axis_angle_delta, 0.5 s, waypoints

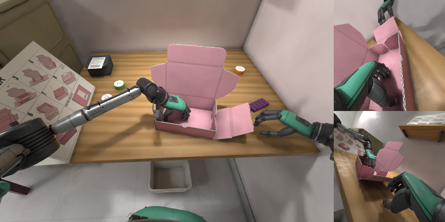R 469 -291 59, 17 57 -80, 58 60 55, 26, tips 15 26 124, 21 66 125, 4 69 125, -13 69 122, -28 71 109. L 495 33 17, 2 0 -100, -35 94 -1, 63, tips 15 -6 124, 21 -83 125, 4 -83 125, -13 -85 122, -28 -87 109. Base. Head 8 45. Camera 114 12 529, 63 10 -77, 15 -99 -1

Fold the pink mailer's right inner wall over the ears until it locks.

right position: 0.2 0.2 0.0; rotation: -0.47 0.88 0.05 0.3; gripper: 2.8; thumb: 0.0 -0.1 0.1; index: 0.0 0.2 0.0; middle: 0.0 -0.1 0.0; ring: 0.0 0.0 0.0; little: 0.0 0.0 0.0
left position: -0.1 0.3 -1.8; rotation: -0.92 0.37 0.16 0.3; gripper: 5.9; thumb: 0.0 -0.5 0.0; index: -0.1 0.1 0.1; middle: 0.0 0.1 0.0; ring: 0.0 0.0 0.0; little: 0.1 0.0 0.0
base: 0.0 0.0 0.1
head: -0.1 -0.1
